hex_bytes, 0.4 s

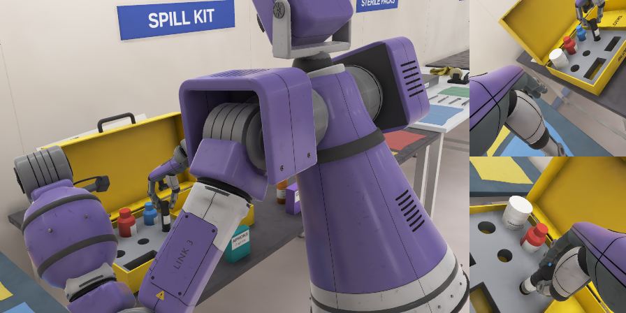R -209 528 1079, -3 100 0, -97 -3 26, 16, tips 14 29 124, 23 61 125, 6 59 125, -10 43 56. L -320 437 718, 0 100 0, 38 0 -93, 96, tips 15 12 123, 21 -106 124, 4 -106 125, -13 -107 122. Base. Camera 649, -1 35 94, 100 4 0

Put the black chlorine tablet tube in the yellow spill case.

8007FE837800800800FD081480B801800800800800800800800800800800800800800800800000800800800800800800800800800800800800800800800
